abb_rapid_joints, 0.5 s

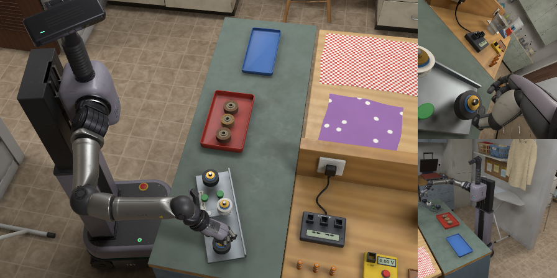R joints 135 92 49 87 -101 -57 15, 480 -510 992, 2 -1 -100, 96 -29 2, 19, tips 14 18 90, 14 61 92, 5 36 62, -8 34 55. Torso joints 777. Base. Camera 528 -1163 2381, -5 60 -80, 100 -1 -7
MoveAbsJ [135.0,91.8,49.4,87.1,-101.1,-57.3,15.2], vmax, fine, tool0;
g_MoveTo 18.6;
Set_thumb [13.8,17.6,90.5];
Set_index [13.9,61.4,91.8];
Set_middle [5.3,36.3,62.3];
Set_ring [-8.3,34.0,55.1];
Set_torso [777.2];
Set_base [0.0,0.0,0.0];

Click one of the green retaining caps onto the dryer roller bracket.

MoveAbsJ [135.3,91.7,49.7,87.0,-101.0,-57.9,15.1], vmax, fine, tool0;
g_MoveTo 29.2;
Set_thumb [14.3,8.5,100.6];
Set_index [14.4,73.6,102.5];
Set_middle [4.3,41.3,80.9];
Set_ring [-8.3,33.8,54.9];
Set_base [0.0,-0.1,0.0];
